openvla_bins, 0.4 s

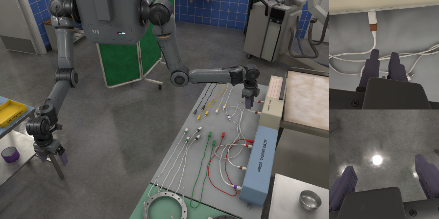R -495 228 1142, 3 76 65, -98 -10 17, 94. L 470 -22 1412, 14 81 57, -64 52 -57, 18. Base. Camera 996, -3 -76 -65

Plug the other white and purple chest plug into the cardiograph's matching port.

128 128 128 128 128 128 255 101 128 129 130 168 164 50 128 128 128
